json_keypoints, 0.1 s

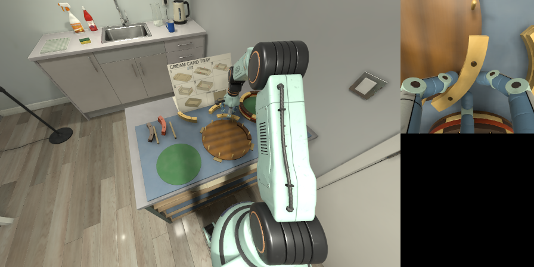R 543 -204 77, -1 1 -100, 87 -50 -1, 28, tips 0 -23 147, 19 11 146, -18 11 147. Base. Head -22 53. Camera 38 182 696, 56 -23 -80, -37 -93 0
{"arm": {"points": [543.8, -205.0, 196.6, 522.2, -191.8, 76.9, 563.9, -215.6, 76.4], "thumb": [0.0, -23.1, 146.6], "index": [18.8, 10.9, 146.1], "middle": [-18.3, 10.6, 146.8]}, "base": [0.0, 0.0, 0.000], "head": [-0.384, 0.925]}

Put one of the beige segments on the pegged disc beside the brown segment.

{"arm": {"points": [543.9, -205.0, 191.6, 528.7, -195.5, 71.8, 557.5, -211.9, 71.4], "thumb": [0.0, -20.1, 145.6], "index": [17.6, 9.1, 145.6], "middle": [-17.0, 8.2, 146.1]}, "base": [-0.1, -0.2, 0.000]}
